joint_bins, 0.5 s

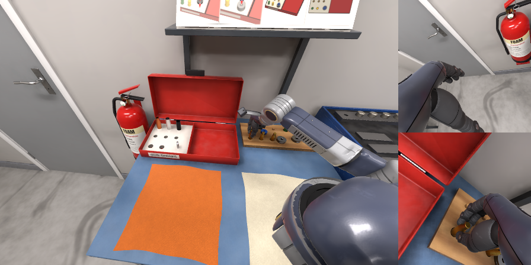R joints 87 78 -80 103 55 -76 45, 463 -457 897, -1 0 -100, 86 -51 -1, 6, tips 15 38 124, 24 61 126, 6 56 125, -10 41 58, -21 40 53. L joints 50 98 -32 81 68 -115 20, 495 320 1178, 0 0 -100, -100 0 0, 96, tips 15 12 123, 21 -106 124, 4 -106 125, -13 -107 122, -28 -104 102. Torso joints 484. Base. Head -24 42. Camera 109 -35 1352, 68 -30 -67, -41 -91 0

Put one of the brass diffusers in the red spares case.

125 148 149 127 152 111 125 0 128 128 128 128 128 128 128 128 128 127 129 127 127 129 127 128 129 128 127 128 128 128 255 128 128 128 128 128 128 128 128 128 128 128 128 128 128 128 127 128 128 128 128 128
